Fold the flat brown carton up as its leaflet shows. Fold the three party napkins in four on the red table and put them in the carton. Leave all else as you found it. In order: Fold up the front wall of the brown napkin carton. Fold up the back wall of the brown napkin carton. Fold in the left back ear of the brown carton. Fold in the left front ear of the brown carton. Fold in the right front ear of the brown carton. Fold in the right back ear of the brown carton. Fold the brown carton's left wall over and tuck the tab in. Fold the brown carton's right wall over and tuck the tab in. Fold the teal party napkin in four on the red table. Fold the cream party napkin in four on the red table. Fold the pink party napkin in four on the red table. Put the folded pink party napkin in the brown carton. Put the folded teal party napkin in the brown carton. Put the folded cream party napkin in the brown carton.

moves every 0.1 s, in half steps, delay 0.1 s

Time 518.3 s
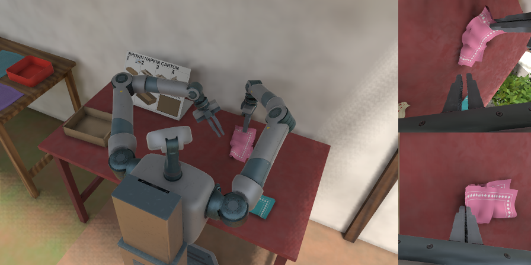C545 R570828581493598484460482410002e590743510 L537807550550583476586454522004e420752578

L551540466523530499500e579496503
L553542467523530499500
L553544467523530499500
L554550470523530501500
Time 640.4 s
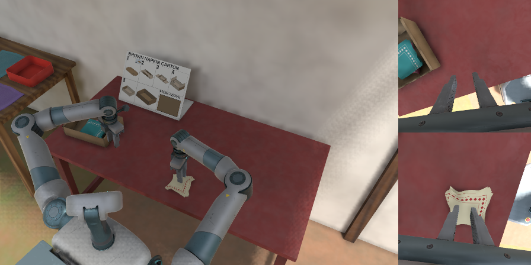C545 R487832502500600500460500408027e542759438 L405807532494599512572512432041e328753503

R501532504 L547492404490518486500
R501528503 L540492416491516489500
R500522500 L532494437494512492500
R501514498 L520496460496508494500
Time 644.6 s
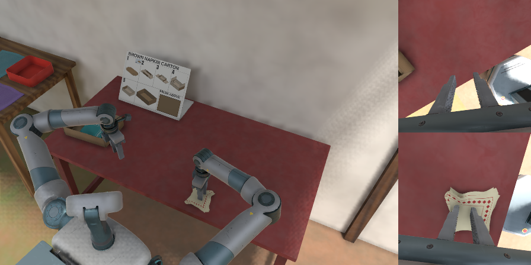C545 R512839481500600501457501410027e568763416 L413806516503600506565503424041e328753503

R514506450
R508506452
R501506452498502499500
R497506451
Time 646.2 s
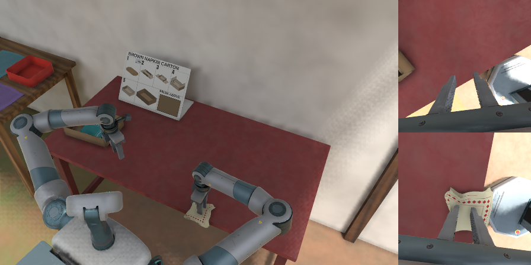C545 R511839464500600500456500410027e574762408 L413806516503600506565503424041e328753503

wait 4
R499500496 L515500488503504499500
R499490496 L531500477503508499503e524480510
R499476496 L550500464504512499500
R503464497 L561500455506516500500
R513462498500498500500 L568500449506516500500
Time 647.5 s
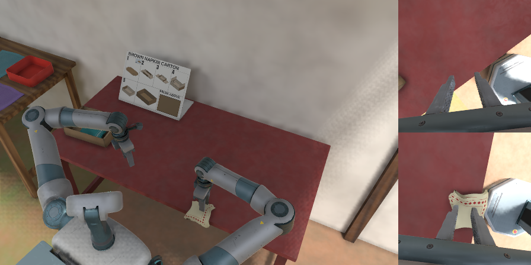C545 R516830465500600500458500409030e576758404 L429806505504599511553507416047e344745509

R570458504500492500504 L571504444507518498503
R573458503500492500500 L569504443506518500500
R571460502500492500503 L569504443507518498500
R573462501500492500500 L569504443509518499500
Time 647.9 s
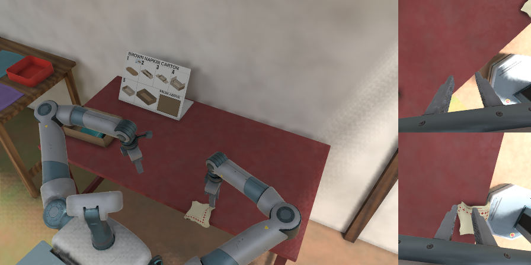C545 R527823466500600500462499407037e579755397 L441806496506599514545510411050e358740513

R571464501500492500504 L571506444511518497504
R573464497500488500500 L572508442511518497500e604466505
R573466495500486500504 L571510439513518498500
R573466495501484498500e511484468 L570512441513518498500
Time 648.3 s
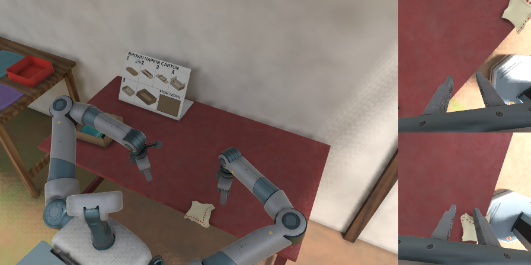C545 R537818466499600499466499406041e581754393 L451807488508598519537515408054e370737514

R572468492501482498504 L568514440513518498503
R574468493501482498500 L565514444513518498500
R574468493500482500504 L563516445513518498500
R575468491500482500500 L559516448513520498500
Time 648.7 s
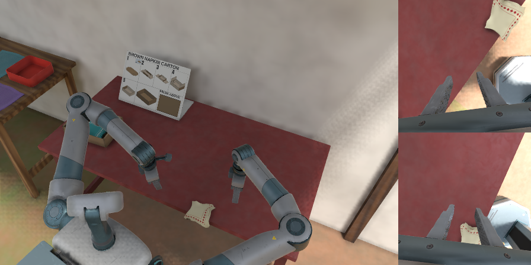C545 R551812465500600500477499403053e583752386 L464809478511596526526523406057e394731512

R573468488500482500504 L556516453515520499503
R573470488501484498500 L552516456519520500500
R573470488501484498503 L549518459523520501500
R576472487501484498500 L544518462523522501500
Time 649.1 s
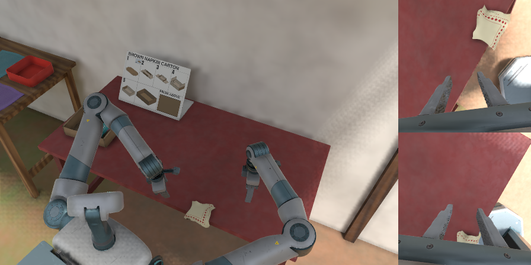C545 R563806464499600500486500401060e585751382 L473811471515593534516531406060e411729508

R577472485500482500504 L544520464523522499504
R577474483500482500500 L541520465523522499500
R575474483501482498504 L541522465525522500500e596490452
R576474481501482498500 L540524467525522502500e593492449
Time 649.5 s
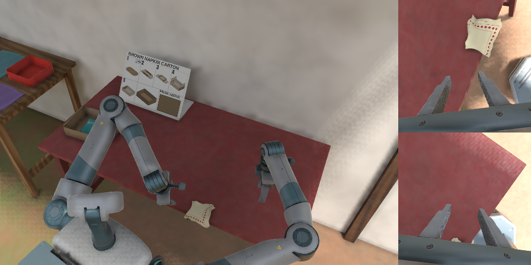C545 R576802461499600500496500400068e586751378 L481814465519588544504544410064e428727501

R574476480501482498500 L540524469525522502503
R563480483501486498500 L537526470525522502500
R549486487501490498500 L537528470523522501500
L537530470525520502500
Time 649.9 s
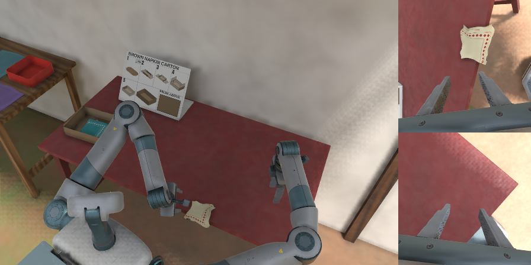C545 R588798458499600500506500400068e587751375 L488818460524581553493556417067e443727492

R512496496498496499503 L539530473525518500503
L539532473527516501500
L538534475529514501500
L537538477529514501500
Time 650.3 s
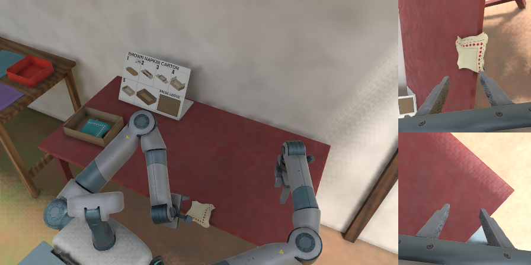C545 R591797458499600499508499400071e586750376 L494823456529573562485567428070e458730481

L537542477529514501503
L537544477529514501500
L535544478529512501500e571554433
L524532485521508501500e546562469
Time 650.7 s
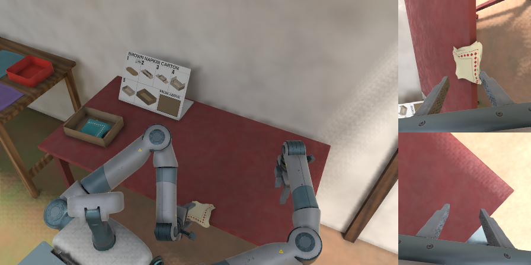C545 R591797458499600499508499400071e586750376 L501830452533562571479578441073e471737468

L511520491e520560502
Re497494501 Le501554530
L498504499e494550532
L503508497504502499500e503540518
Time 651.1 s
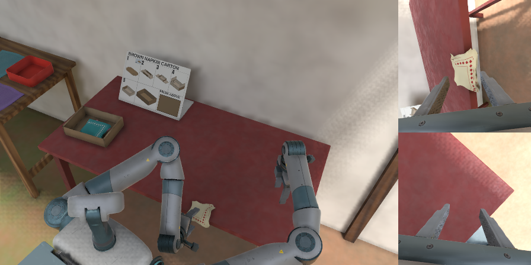C545 R591797458499600499508499400071e586750376 L503833450535557574477582447073e474745468

L508514494509504499500
L506512494
L504508495
hold
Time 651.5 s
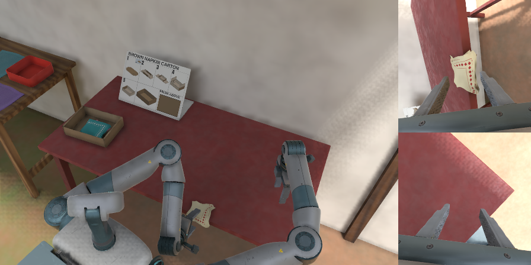C545 R591797458499600499508499400071e586749375 L505834450536555576477584451073e476751468

hold
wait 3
L496502499
R494500500 L494504500
hold
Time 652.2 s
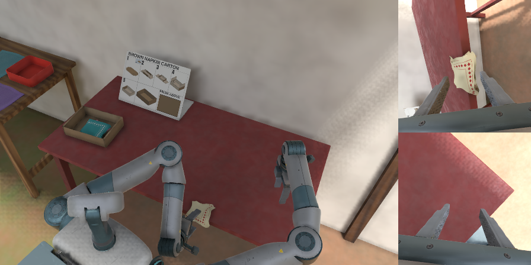C545 R591797458499600499508499400071e586749375 L505834450536554576477584451073e476751468

hold
R496500501
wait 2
L500506506
L503514516
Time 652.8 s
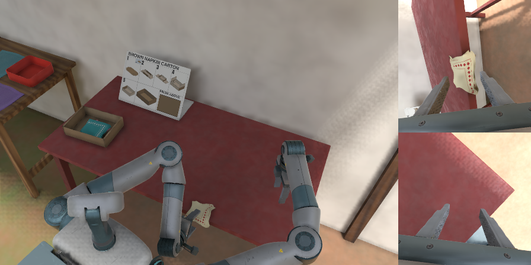C545 R590797458499600499508499400071e586749376 L504835450536554576477584451073e476751468

L510524528
L517530539
L519532544
L518528542
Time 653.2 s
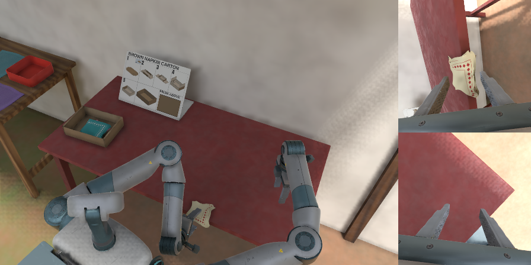C545 R590797458499600499508499400071e586749376 L506838454536554576477584451073e475752470

L511520529
L505510516500502500495
L501502504
L497496497500502500488
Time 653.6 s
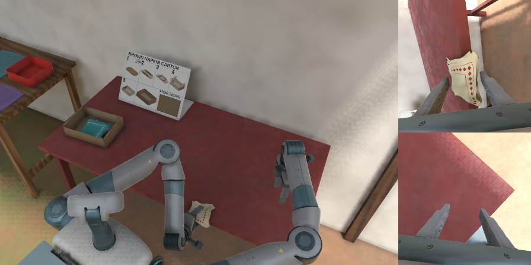C545 R590797458499600499508499400071e586749376 L509841459536554576476584451068e473753474

L496494494500500500500
L494492492500500500487
L493492489
L493492489500500500488
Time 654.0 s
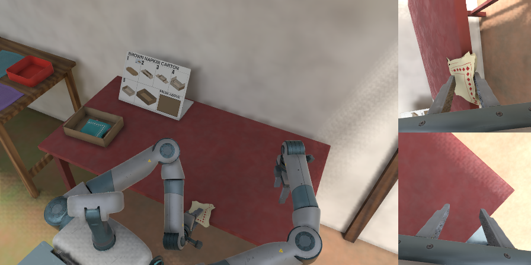C545 R590797458499600499508499400071e586749376 L508840458537554575476584451043e473753473

L493492489
L492494491500500500490
L492494491
L492496491500500500490
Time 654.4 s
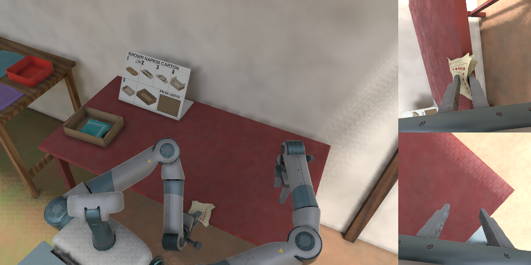C545 R590797458499600499508499400071e586749376 L507839457537555575476584451021e473752473

L495498490
L495500490
hold
L495502496
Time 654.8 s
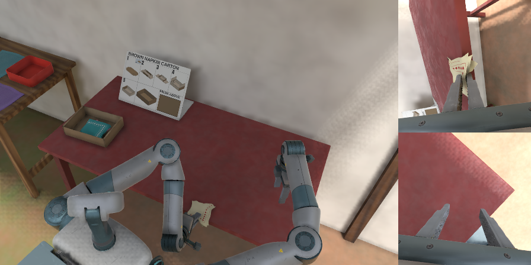C545 R590797458499600499508499400071e586749376 L507838455537555575476584451011e474752472

hold
L496502499501500498494
L498500499501500498494
hold
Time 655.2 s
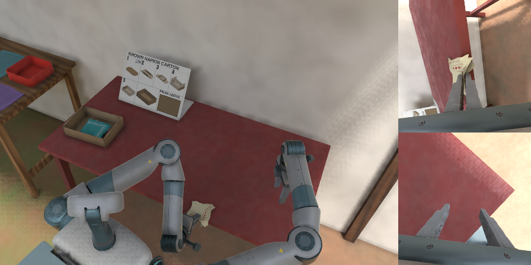C545 R590797458499600499508499400071e586749376 L507838455537554576476584451003e474752472

hold
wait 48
L496494499492500504500
L497484501487498506500
L497472501480498510500
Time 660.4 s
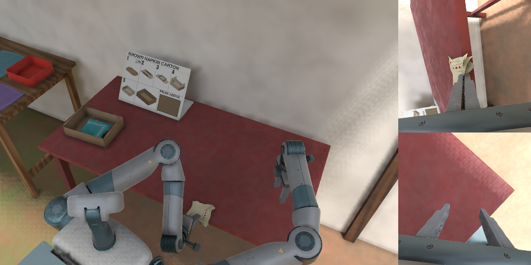C545 R590797458499600499508499400071e586749376 L507838455536556575476583450003e472751473

L499464504475498513500e444450555
L501460504470500513500e433446562
L502458507468500515500
L501460509468500515500
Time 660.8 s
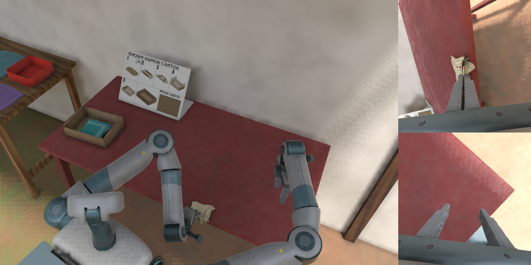C545 R590797458499600499508499400071e586749376 L507832456531568566471573439003e463744482

L503460511470500515500
L504462514470502513500
L503462516468502513500
L503460518468500513500
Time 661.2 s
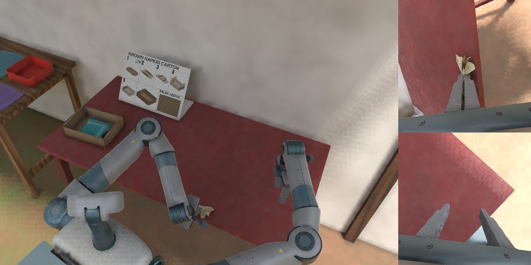C545 R590797458499600499508499400071e586749376 L508825458525581553465559427003e452739492

L502460520468498513500
L502460520470494513500
L501460522471492511500
L498458525471492511500
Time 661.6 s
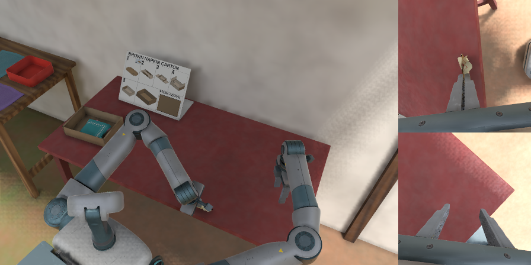C545 R590797458499600499508499400071e586749375 L508819461517591538462542418003e442738498

L495458528469490511500
L492456529469490511500
L492458529471490511500
L491464527475492511500
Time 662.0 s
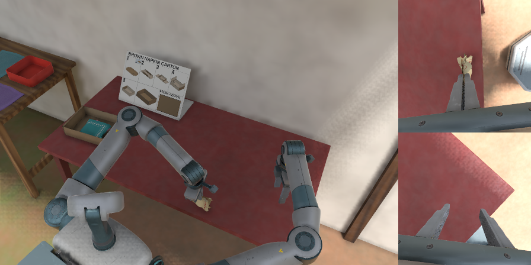C545 R590797458499600499508499400071e586749375 L508812465510597523465525410003e435739503

L493472521480494508500
L494484513
hold
hold
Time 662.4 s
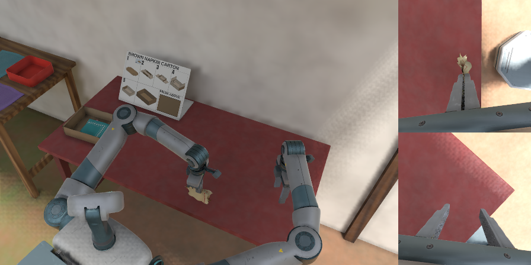C545 R590797458499600499508499400071e586749375 L507807469504599513467513407003e432740505

hold
L481496513500496500500
L461492529497492501500e459492516
L435484550496486501500
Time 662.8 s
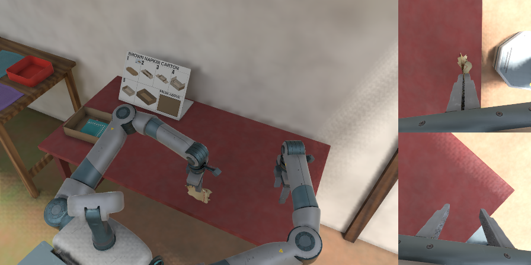C545 R590797458499600499508499400071e586749375 L506807470504599513468513406003e432740505

L416480563494482500500
L407476570493478502500
L402476573493478502500
L402476573493478502500
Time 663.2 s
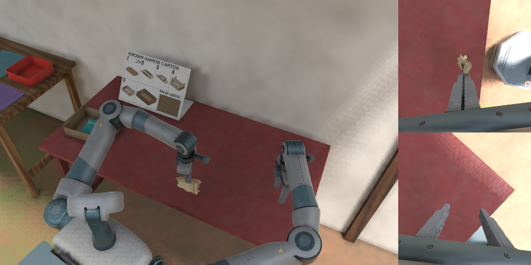C545 R590797458499600499508499400071e586749375 L492803481502600509479509403003e414739512

L402478573493478502500e389502524
L402480573493478502500e388502520
L401480575493478502500e390504514
L401482575493478502500e393510511
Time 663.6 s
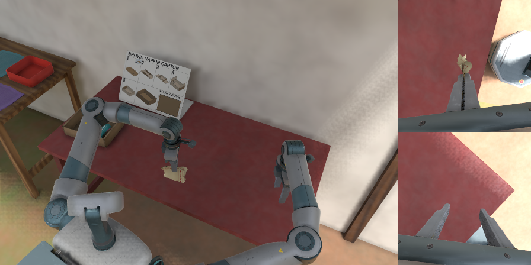C545 R590797458499600499508499400071e586749375 L476799493501600505491505401003e395740516

L403484575493478502500e397512506
L403486575493478502500e400514503
L403488575493478502500e406512498
L403488575497474503500
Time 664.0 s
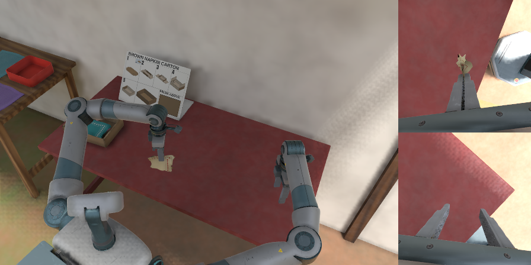C545 R590797458499600499508499400071e586750375 L461796506500600501503501400003e377742517

L405490578499470504500
L405490578503468505500
L404492580503466505500
L403492582505466504500
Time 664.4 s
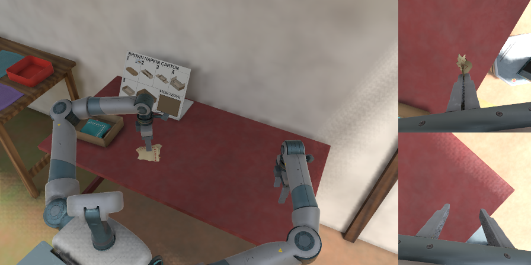C545 R590797458499600499508499400071e586750375 L445795519498600500520501402003e363744515

L403492582505464504500e434506484
L404492580505464504500
L406492580504464506500
L406492580504466506500
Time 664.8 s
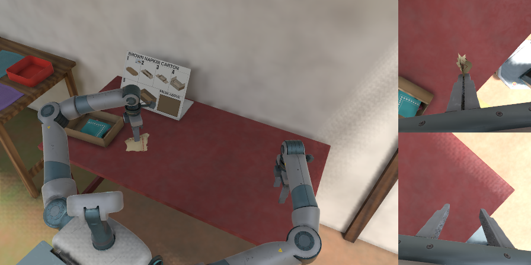C545 R590797458499600499508499400071e586749375 L430793532496600502539503408003e352746513

L406494580504466506500
L404494580505466504500
L405496578505466504500e463504486
L403496577505466504500e468488483
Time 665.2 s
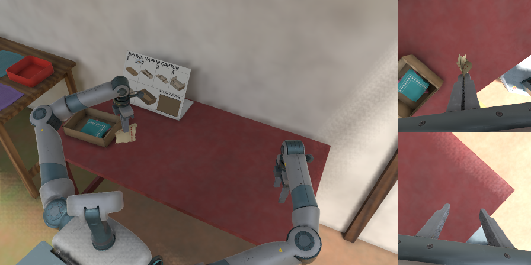C545 R590797458499600499508499400071e586750375 L415792546493600502556506417003e344748510

L403496577504466506500e472484482
L403498577504466506500e477490486
L401500575505468504500e478498489
L401502575507472504500
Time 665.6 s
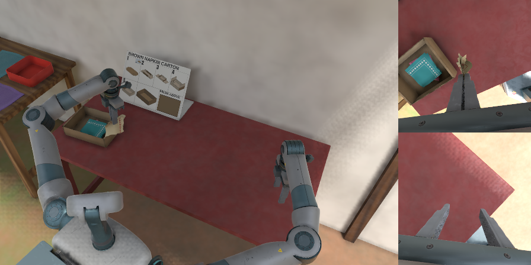C545 R590797458500600499508499400071e586749375 L399792559490600503571509430003e339747508

L400502574507474504500
L401504575507476504500
L400506574505476504500
L400506572505476504500
